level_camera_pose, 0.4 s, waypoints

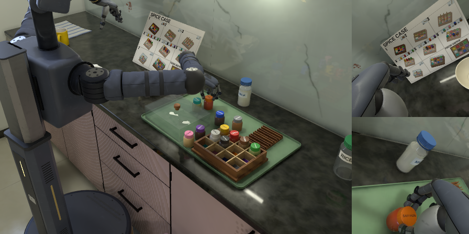R 151 896 1457, -1 100 0, 100 1 -6, 29, tips 15 24 125, 24 68 126, 6 68 126, -10 41 64, -21 39 57. L -303 626 1673, 0 100 0, -64 0 -77, 96, tips 15 12 123, 21 -106 124, 4 -106 125, -13 -107 122, -28 -104 102. Base. Camera 960, 0 57 82, 100 0 0
R538724614499600500600501494029t500500500i500500500m500500500r500500500l500500500 L424657668500600500436500423096t500500500i500500500m500500500r500500500l500500500 B500500500

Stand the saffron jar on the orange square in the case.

R538717612499600500600501494014t501514497i499494499m500492497r500500495l501501497
